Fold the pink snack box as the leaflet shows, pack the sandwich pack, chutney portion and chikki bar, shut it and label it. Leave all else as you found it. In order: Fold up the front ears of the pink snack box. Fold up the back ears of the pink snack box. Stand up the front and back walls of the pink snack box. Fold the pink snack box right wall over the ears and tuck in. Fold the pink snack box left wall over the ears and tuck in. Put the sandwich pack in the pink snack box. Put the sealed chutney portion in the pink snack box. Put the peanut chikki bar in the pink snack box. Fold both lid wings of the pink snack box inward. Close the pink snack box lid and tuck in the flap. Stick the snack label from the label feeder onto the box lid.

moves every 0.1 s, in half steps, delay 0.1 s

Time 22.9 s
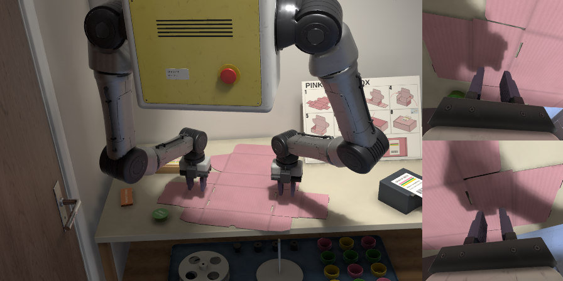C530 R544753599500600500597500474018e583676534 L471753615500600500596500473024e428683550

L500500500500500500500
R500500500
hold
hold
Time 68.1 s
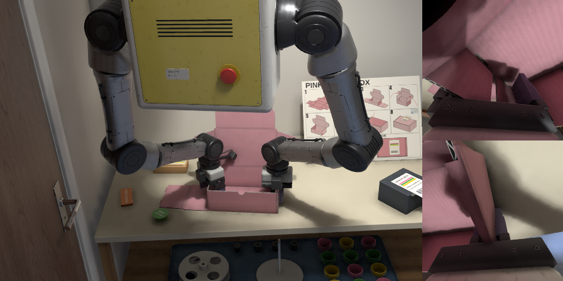C530 R536756597499600501598501481013e580676537 L483757613500600502548502412088e426681561

L497520497
hold
hold
hold
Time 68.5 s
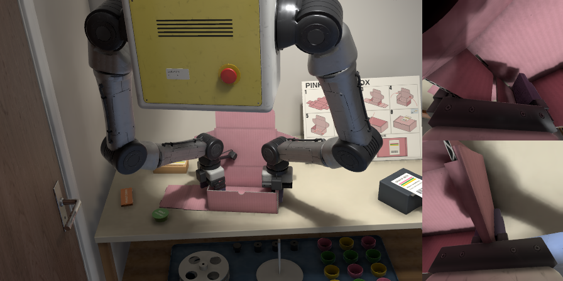C530 R536756597500600501598500481009e580676537 L484757613500600502548502412088e426681561

hold
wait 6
L494498495
L494474495
L496442496
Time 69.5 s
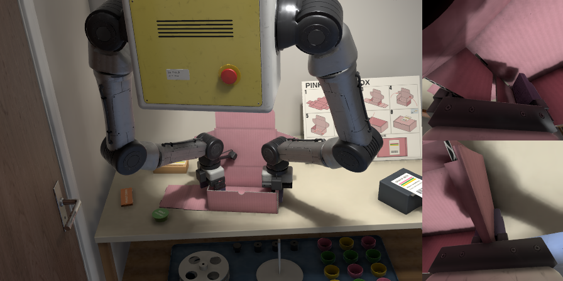C530 R536756597500600501598500481009e580677537 L483755613500600501548501412088e425682561

L496420499
L491414498500490500500
L482418499500478500460
L455446499499470501460
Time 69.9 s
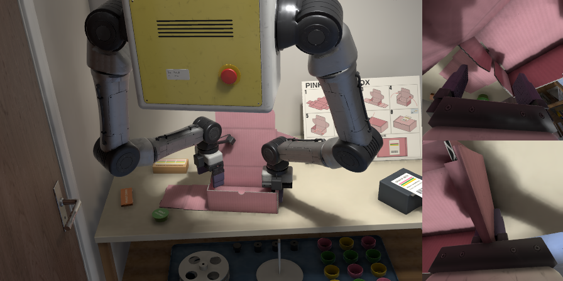C530 R536756597500600501598500481009e580676537 L482738612500600501554501416088e421681558

L428476501499466501460
R500524497 L412500503499464501500
R500516497 L414512505500464500500
R500514497 L414522505501464501460
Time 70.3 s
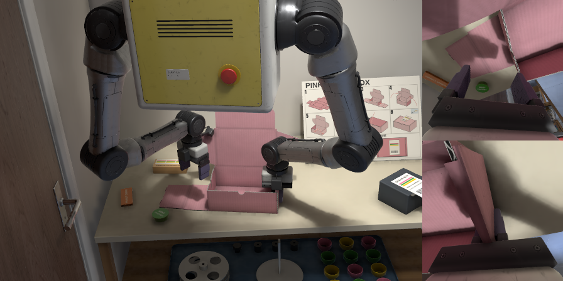C530 R536756597500600501598500481010e580676537 L466736613499600500574501433071e412680552

L417530505501464501460
L420538505500464500460
L424544506500464500460
L425548507500464500460
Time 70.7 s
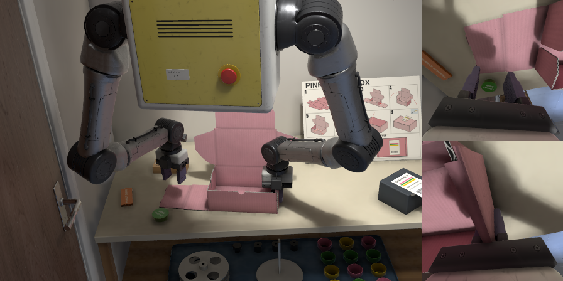C530 R536756597500600501598500481009e580676537 L449743614499600500589501455038e407678546

L430548508501466501462
L442542507501466501500
L461530504500468500500
L479516502500478500500
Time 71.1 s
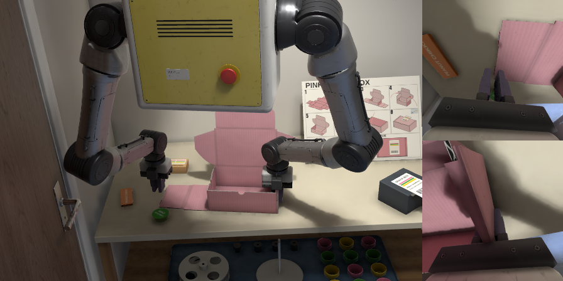C530 R536756597500600501598500481009e580676537 L437752615499600500598501478002e406678545

hold
hold
hold
hold
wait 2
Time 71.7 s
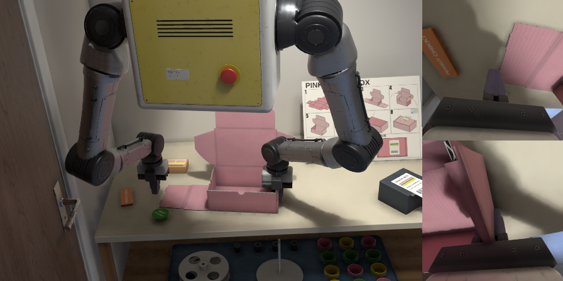C530 R536756597500600501598500481009e580676537 L436752615499600500598501482000e407678544

L500516500
L500532500
L500538500
L500534500
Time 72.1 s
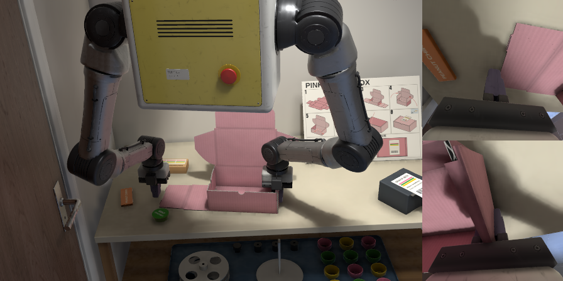C530 R536756597500600501598500481009e580676537 L436758615499600500598501482000e409679546

L499526499
L500516497
L506506500
L513500498
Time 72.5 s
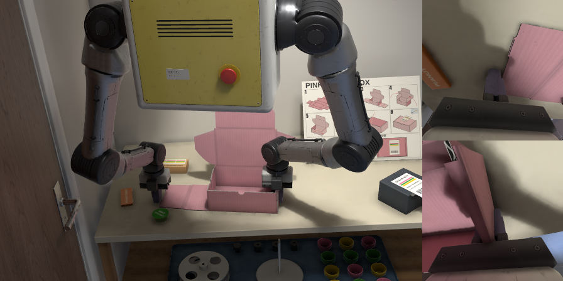C530 R536756597500600501598500481009e580676537 L436761615499600500598501482000e410679547

L515496498
L508488500
L510478498498500493500
L514472497498500485500
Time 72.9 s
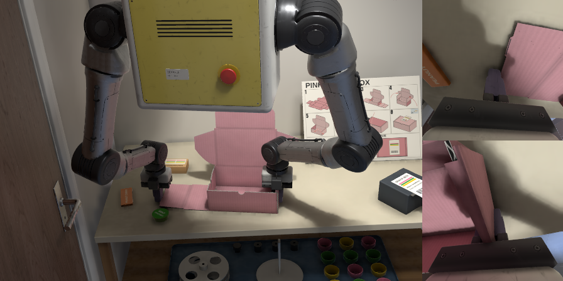C530 R536756597500600501598500481009e580676537 L438759615499600500598501482000e410679546

L518470495496500475500
L522470496493500466500
L530472495493500461500
L537474493493498461500
